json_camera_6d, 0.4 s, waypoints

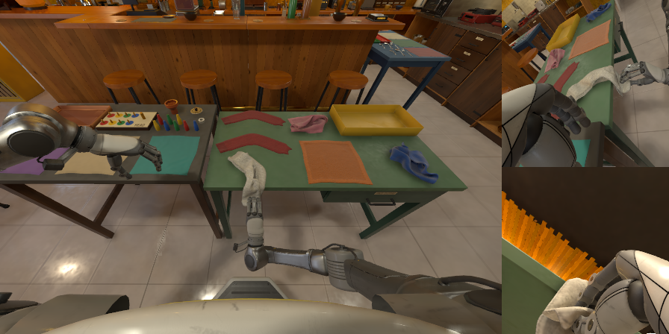R 4 152 746, 0 -71 70, 1 -70 -71, 3, tips 17 41 134, 25 60 135, 6 61 135, -11 61 131. L -342 13 530, 0 64 77, -87 38 -32, 69, tips 12 -8 134, 25 -94 135, 7 -93 135, -11 -94 131. Base. Head 0 50. Camera 1415, 0 -64 -77
{"right": {"position": [0.004, 0.152, 0.746], "rotation": [-1.000, -0.002, -0.006, 0.006, -0.701, -0.713], "gripper": 0.003, "thumb": [0.017, 0.041, 0.134], "index": [0.025, 0.060, 0.135], "middle": [0.006, 0.061, 0.135], "ring": [-0.011, 0.061, 0.131]}, "left": {"position": [-0.342, 0.013, 0.530], "rotation": [0.497, 0.668, -0.553, -0.868, 0.380, -0.320], "gripper": 0.069, "thumb": [0.012, -0.008, 0.134], "index": [0.025, -0.094, 0.135], "middle": [0.007, -0.093, 0.135], "ring": [-0.011, -0.094, 0.131]}, "base": [0.000, 0.000, 0.000], "head": [-0.002, 0.871]}

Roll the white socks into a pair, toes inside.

{"right": {"position": [0.001, 0.153, 0.745], "rotation": [-1.000, -0.001, -0.005, 0.004, -0.694, -0.720], "gripper": 0.016, "thumb": [0.016, 0.034, 0.134], "index": [0.025, 0.067, 0.135], "middle": [0.006, 0.067, 0.135], "ring": [-0.011, 0.068, 0.131]}, "left": {"position": [-0.342, 0.013, 0.530], "rotation": [0.497, 0.668, -0.553, -0.868, 0.380, -0.320], "gripper": 0.069, "thumb": [0.011, -0.008, 0.134], "index": [0.025, -0.094, 0.135], "middle": [0.007, -0.093, 0.135], "ring": [-0.011, -0.095, 0.131]}, "base": [0.000, 0.000, 0.000], "head": [-0.001, 0.871]}
